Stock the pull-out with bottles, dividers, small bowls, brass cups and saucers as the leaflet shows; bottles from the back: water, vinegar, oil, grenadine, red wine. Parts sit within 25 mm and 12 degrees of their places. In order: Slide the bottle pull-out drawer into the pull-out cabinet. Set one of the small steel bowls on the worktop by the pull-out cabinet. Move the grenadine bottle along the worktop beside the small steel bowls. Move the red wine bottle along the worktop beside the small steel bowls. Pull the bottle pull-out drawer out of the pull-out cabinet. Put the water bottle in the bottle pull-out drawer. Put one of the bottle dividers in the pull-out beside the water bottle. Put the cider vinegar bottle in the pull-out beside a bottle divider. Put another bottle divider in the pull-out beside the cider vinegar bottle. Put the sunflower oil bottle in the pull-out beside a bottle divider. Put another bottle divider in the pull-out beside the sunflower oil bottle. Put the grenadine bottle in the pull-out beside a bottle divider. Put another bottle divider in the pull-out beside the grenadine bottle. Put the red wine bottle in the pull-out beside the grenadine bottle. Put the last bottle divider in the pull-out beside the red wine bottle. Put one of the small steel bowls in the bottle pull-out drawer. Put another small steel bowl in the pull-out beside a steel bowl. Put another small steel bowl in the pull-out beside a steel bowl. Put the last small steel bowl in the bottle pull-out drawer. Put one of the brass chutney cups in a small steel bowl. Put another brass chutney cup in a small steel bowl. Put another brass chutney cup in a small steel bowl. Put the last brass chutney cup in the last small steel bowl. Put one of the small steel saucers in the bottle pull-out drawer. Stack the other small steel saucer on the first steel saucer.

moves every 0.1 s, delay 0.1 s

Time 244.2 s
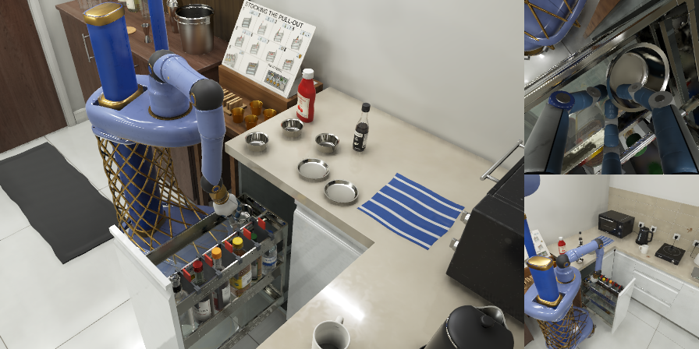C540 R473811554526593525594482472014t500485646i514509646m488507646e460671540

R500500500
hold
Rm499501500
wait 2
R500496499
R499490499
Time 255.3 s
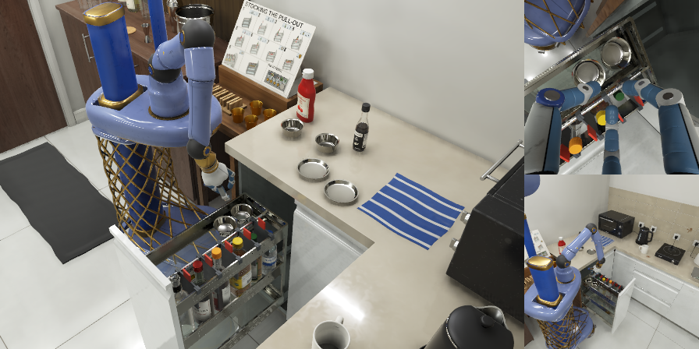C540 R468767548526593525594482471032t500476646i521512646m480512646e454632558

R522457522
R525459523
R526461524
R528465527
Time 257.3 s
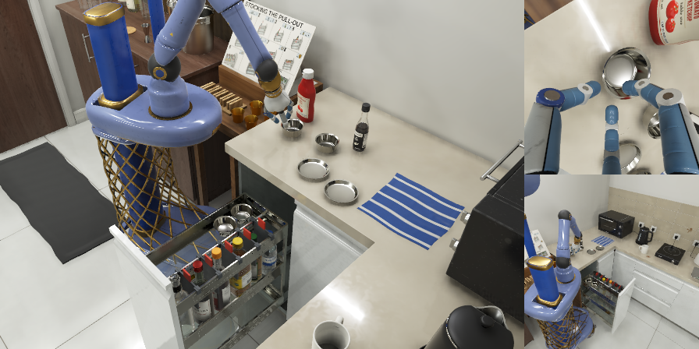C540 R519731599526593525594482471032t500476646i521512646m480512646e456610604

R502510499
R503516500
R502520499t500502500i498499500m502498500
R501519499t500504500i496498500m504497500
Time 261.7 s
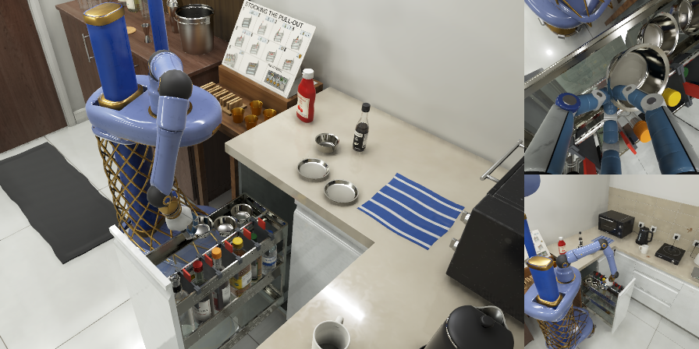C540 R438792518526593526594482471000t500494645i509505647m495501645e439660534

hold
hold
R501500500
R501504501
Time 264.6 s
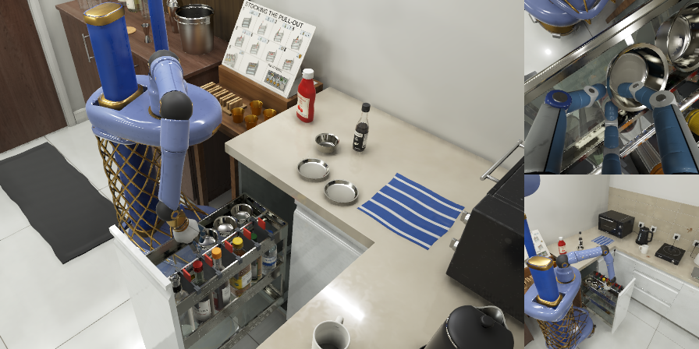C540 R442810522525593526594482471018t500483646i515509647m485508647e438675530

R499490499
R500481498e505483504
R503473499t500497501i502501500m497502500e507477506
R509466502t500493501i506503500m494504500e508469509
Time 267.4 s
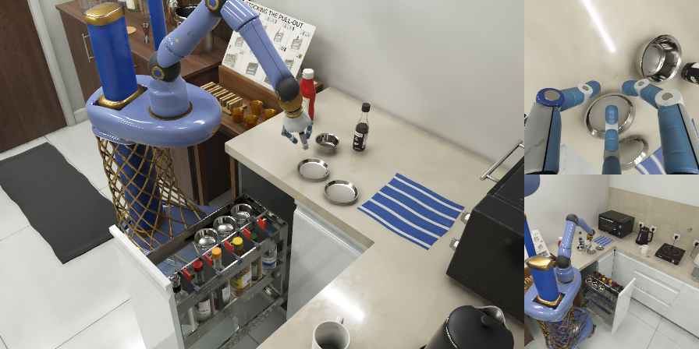C540 R538729569525594525594483471032t500476646i520512647m479512647e471623595

R531499520
R521503513
R511506507
R504504503
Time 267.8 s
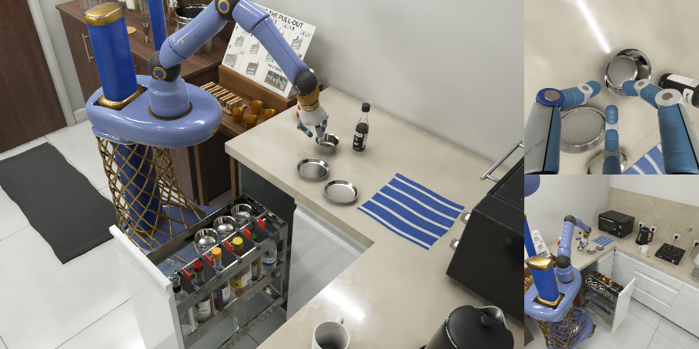C540 R548730575525594525594483471032t500476646i520512647m479512647e476627597

hold
hold
hold
R501504498
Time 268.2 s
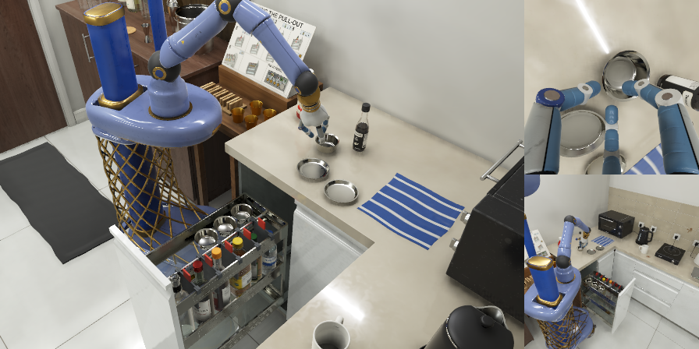C540 R548731576525593525594482471032t500476646i520512647m479512647e476627597

R503510497
R504517496
R504521497t500502500i497499500m503498500
R502519499t500504500i495497500m505497500
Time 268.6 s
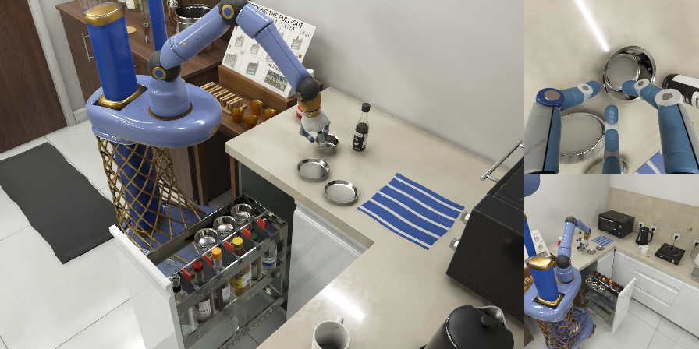C540 R549736574525593525594482471031t500476646i520512647m479512647e479630596

R500515499t500504500
R499508499t500504500i495497500m505497500
Rt500504500i495497500m505497500
R500500500t500504501i495497500m505497500
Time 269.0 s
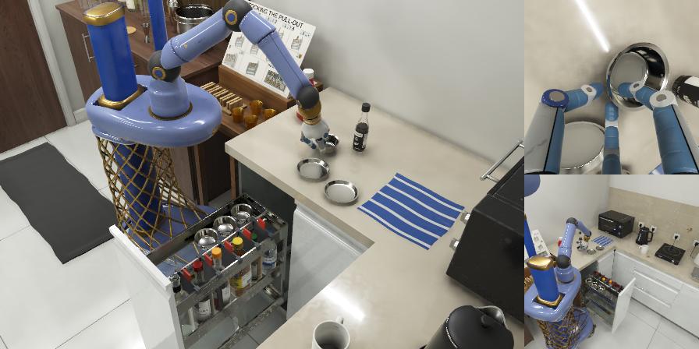C540 R550742574525593525594482471018t500482646i514508647m486508647e481633594

Rt500504500i495497499m505497499
Rt500505500i495497500m505497500
Rt500506500i495497500m505497500
Rt500505500i499500500m505497500
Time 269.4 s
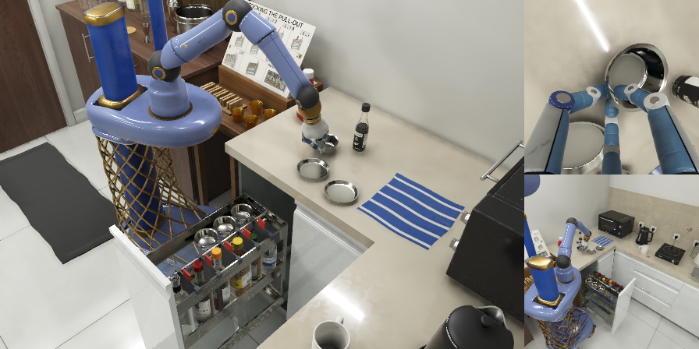C540 R550742574526593525594482471006t500488647i509505648m491505647e481633594

Rm500500499
R500499500t500503498i493495496m505498497
R499495500t500506496i487491492m509496494
R498491499t500508495i484490490m513494493
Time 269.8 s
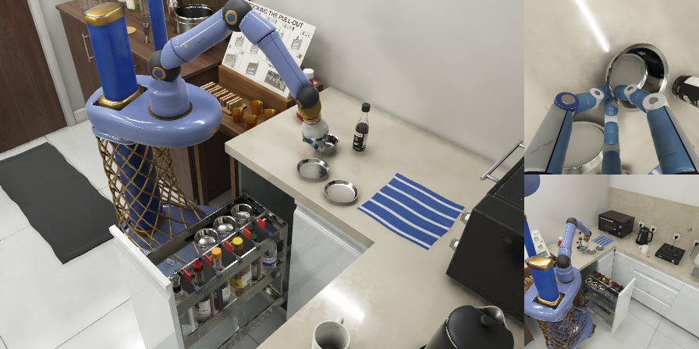C540 R550741574526593525594482471002t500490646i509505647m493503646e481633594

R491486494i485491491m512496494
R483482488t500508496i486491491
R474481481i487491492m511498495
R466483476e481483493
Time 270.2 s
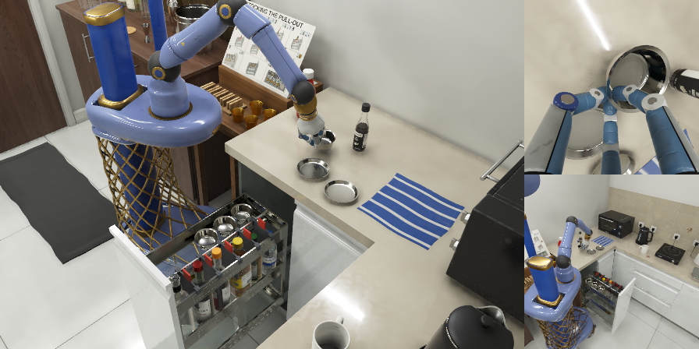C540 R544735571526593525594482471001t500490646i508505647m494501646e477629594

R460486472e480484491
R457488470i486491491m511499494e479485489
R457488470i486490491e480487488
R457489470i487490491e481489489
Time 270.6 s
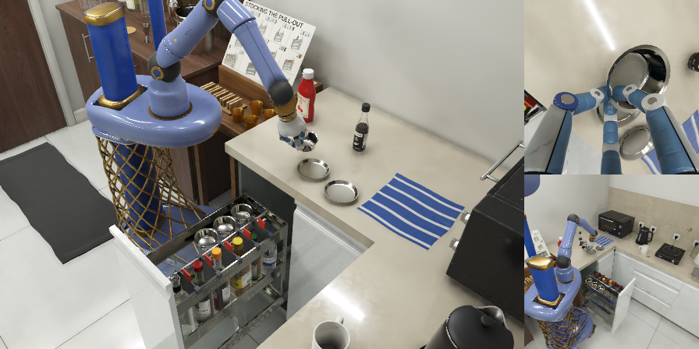C540 R526729558526593525594481471001t500491646i508505647m494502646e468621590

R456494471m511500495
R456500472
R456507474
R457514476
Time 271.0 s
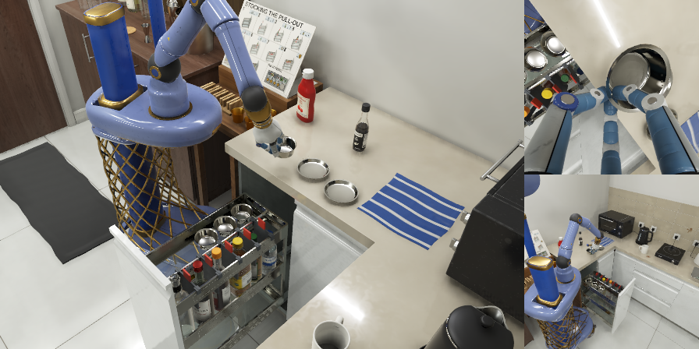C540 R507727546526593525594482471001t500491646i508505647m494502646e459617585

R457519477
R456521478
R456522478
R456522478m511501495
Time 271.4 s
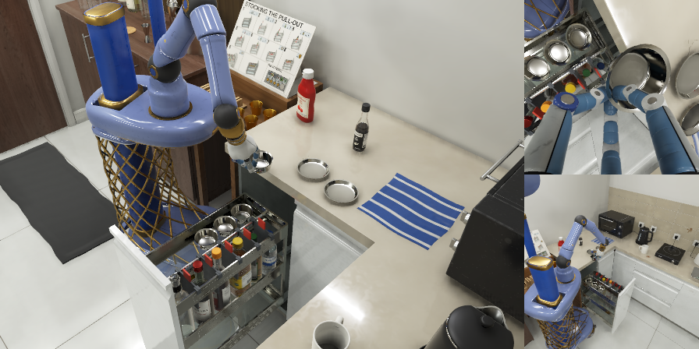C540 R487736537526593526594482471001t500491646i508505647m494502646e455619576

R457523478e495513475
R458525478e495516474
R460528479e493519471
R461530479i487489491m510502496e491521470
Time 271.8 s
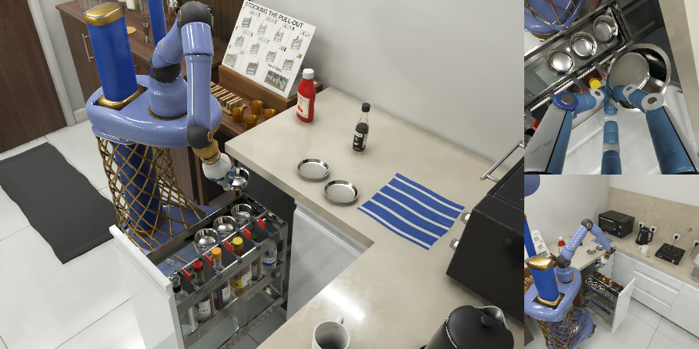C540 R469747527526593526594482471001t500491646i509505647m494502646e452624564

R462532480e490524469
R463533480e488527470
R464534481e486529471
R464534481e484530472
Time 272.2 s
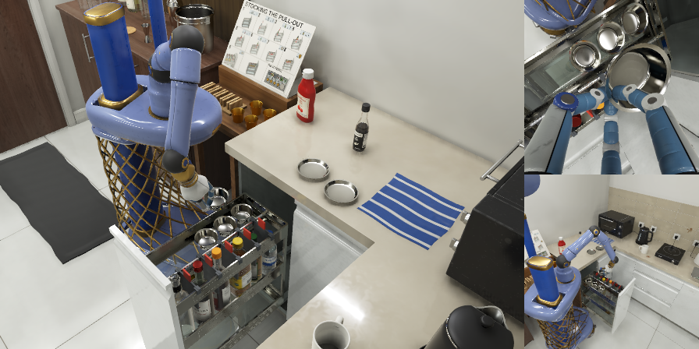C540 R450763518526593526594482471001t500491646i509505647m494502646e446639547

R464534480e482531473
R464534480e480533475
R464534480t501508495e479535477
R465534481e478535480
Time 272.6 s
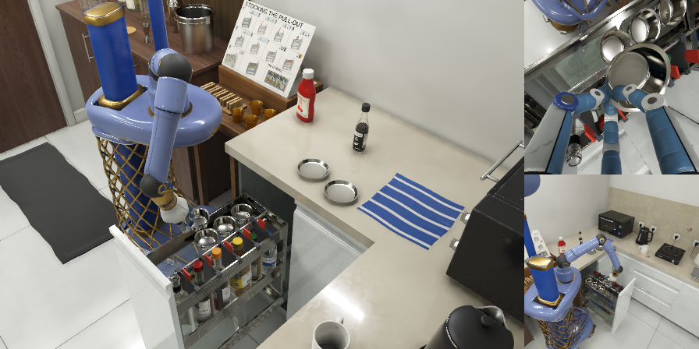C540 R436777510526593526594482471001t500491646i509505647m494502646e439650538

R469532484e480533484
R475529487e483530488
R484523491e488523492
R491517495e493517495
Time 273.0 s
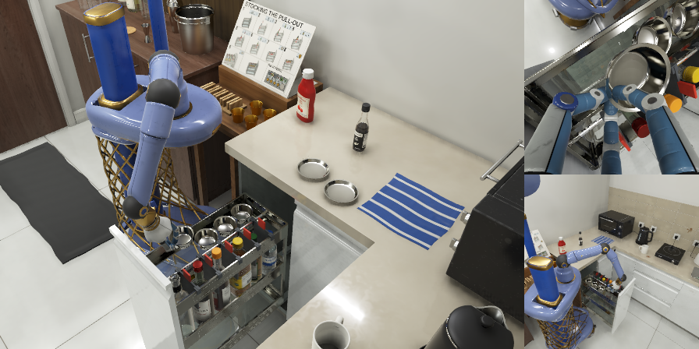C540 R423791503526593526594482471001t500491645i509505647m494502646e429668530

R496509499
Rt501508496m509502497
R500499500
hold
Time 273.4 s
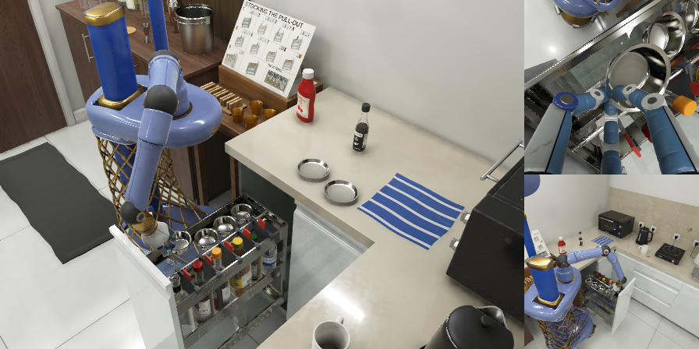C540 R421794503525593526594482471001t500491645i509505647m494502646e428670529

R500500500
R501504501
R503509503
R505517505
R506524506
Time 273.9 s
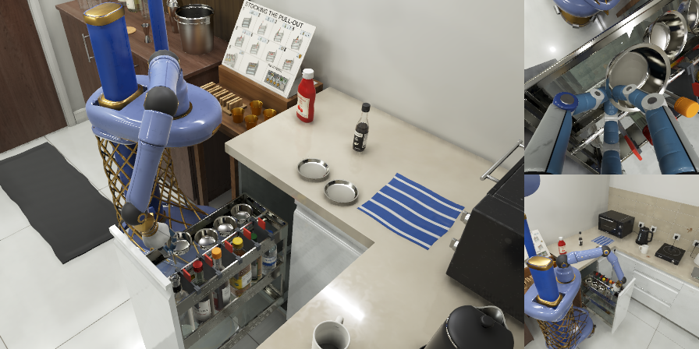C540 R422796503525593526594482471001t500491645i509505647m494502646e428671529

R506526506
R506524505
R505518504
R503513503
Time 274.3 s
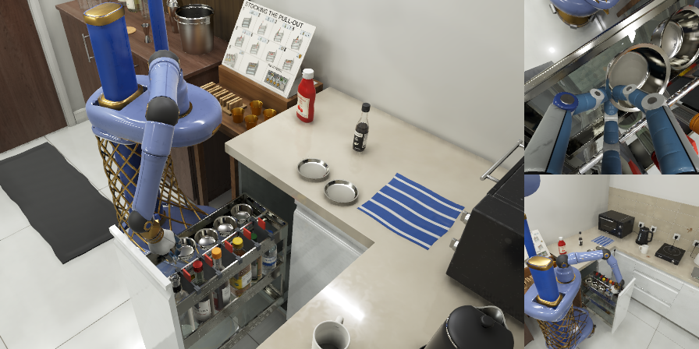C540 R425808506525593526594482471001t500491645i509505647m494502646e428681528

hold
R500501500
hold
hold
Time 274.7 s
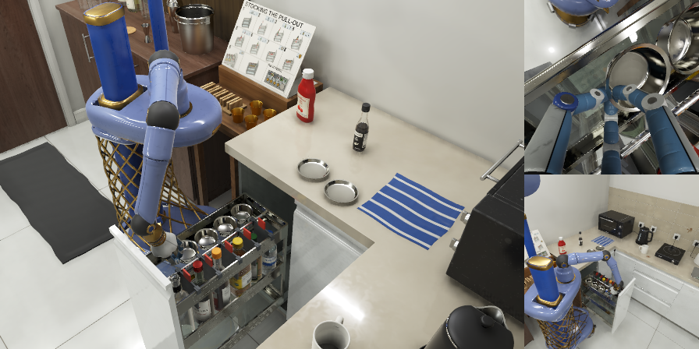C540 R426810506525593526594482471001t500491645i509505647m494502646e428682528

R500500500t500504498i493494496m504501499
Rt500499500i499500500m501500500
Ri501500500m499501500
Rt500499500i501501500m498501500
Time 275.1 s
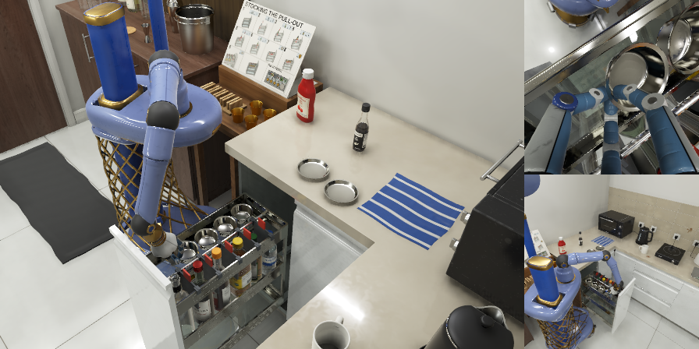C540 R426810506525593526594482471003t500490646i510505648m494502646e428682528

Rt500498500i501501499m498502500
Rt500497500i502501499m498502500
Rt500494500i505503499m493504500
Ri504502499m494504500
Rt500498501
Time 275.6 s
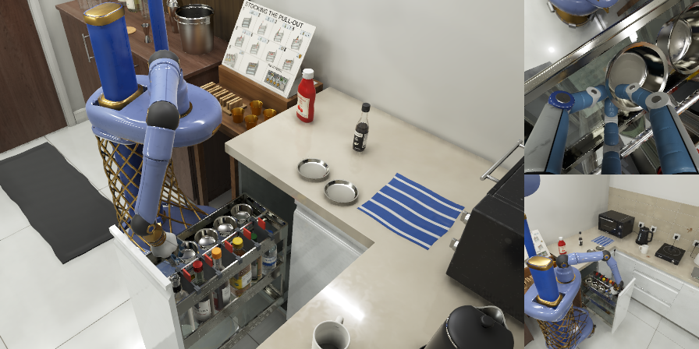C540 R426810506525593526594482471010t500486646i513507647m490505646e428682528

hold
hold
hold
R500495499t500499500
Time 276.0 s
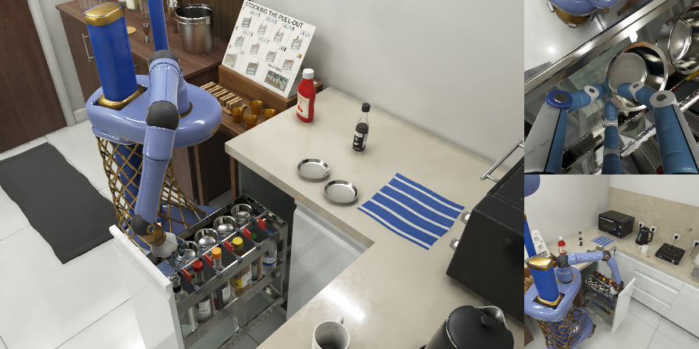C540 R426810506525593526594482471017t500484647i515508646m486508646e428682528

R499489499
R499480500e504482502
R501473502499499500500t500497500i502502500m497502500e507473504
R506468509498497500500t500492500i507504500m492505500e510464507
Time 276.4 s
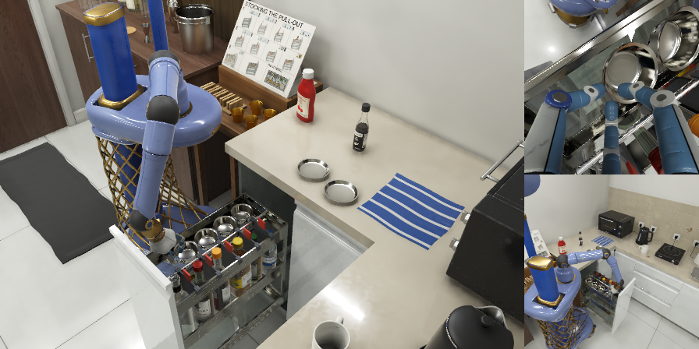C540 R426802506525594525594482472019t500482647i516509646m485508646e430674529

R511465517498496501500t500487500i511507500m488507500
R518463525497495501500t500484500i514508501m485509501
R523463531497494501500t500483500i516509501m484509501
R524464533497493501500t500486500i514508500m487508500
